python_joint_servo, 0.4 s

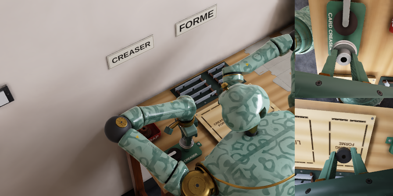R joints 131 42 -110 132 -101 91 -139, 379 -152 121, -1 0 -100, -30 95 0, 30. L joints 127 26 -109 127 128 -84 19, 374 73 97, -1 -1 -100, 98 -18 -1, 29. Torso joints 224. Base. Camera -413 635 1513, 57 -30 -76, -54 -84 -8
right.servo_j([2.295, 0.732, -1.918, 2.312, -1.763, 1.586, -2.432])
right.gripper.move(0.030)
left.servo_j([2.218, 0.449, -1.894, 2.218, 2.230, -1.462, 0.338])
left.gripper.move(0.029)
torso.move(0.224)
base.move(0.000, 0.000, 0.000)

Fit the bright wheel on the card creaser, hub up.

right.gripper.move(0.021)
left.servo_j([2.211, 0.448, -1.899, 2.220, 2.218, -1.458, 0.342])
left.gripper.move(0.019)
